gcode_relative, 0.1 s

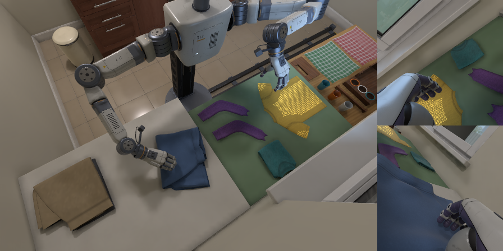R 513 -435 29, 25 26 -93, 65 66 36, 62, tips 15 7 124, 21 84 125, 4 84 125, -12 85 121, -27 87 110. L 454 165 213, 0 0 -100, -99 -14 0, 83, tips 15 2 125, 21 -96 125, 4 -96 125, -13 -96 122, -28 -97 106. Base. Camera 699 -446 914, -31 20 -93, 49 87 3

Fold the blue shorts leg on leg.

T1 G91 G1 X0.0 Y0.0 Z0.0 A0.0 B0.0 C0.0 S63.5
T1 M100 (thumb) -0.1 1.6 0.0
T1 M100 (ring) 0.0 -5.2 0.0
T1 M100 (little) -0.1 -5.0 0.0
